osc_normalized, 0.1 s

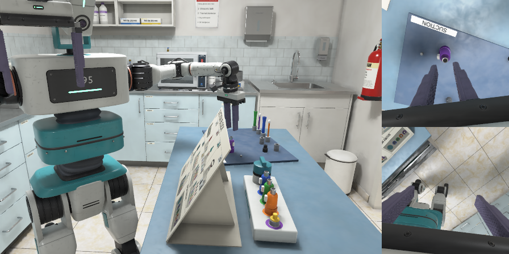R 345 -140 405, 0 0 -100, 0 -100 0, 128. L 197 609 132, 1 13 -99, -100 5 0, 33. Base. Camera 1002 -264 495, -75 59 -30, 62 79 1

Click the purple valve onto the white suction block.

[0.000, 0.000, 0.000, 0.000, 0.000, 0.000, -1.00, -0.001, 0.000, -0.007, 0.000, -0.001, -0.063, 0.49, 0.000, 0.000, 0.000]
